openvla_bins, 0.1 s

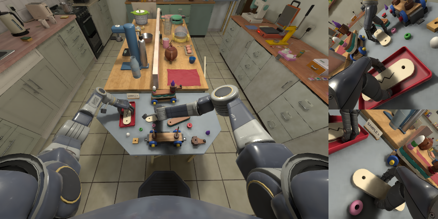R -47 52 819, 0 57 82, -24 -79 56, 53, tips 15 12 125, 24 80 125, 6 80 125, -10 40 66, -22 39 60. L -281 27 831, 0 58 82, -99 12 -8, 56, tips 15 -12 124, 24 -84 125, 7 -82 125, -10 -43 56, -22 -41 51. Base. Head 0 54. Camera 712, 0 -58 -82

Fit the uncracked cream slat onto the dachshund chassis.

128 128 128 128 128 128 94 129 137 126 127 125 127 128 124 127 128 128 126 128 128 126 128 126 125 128 128 128 171 128 129 128 128 128 128 128 128 128 128 128 131 129 129 131 128 128 128 128 128
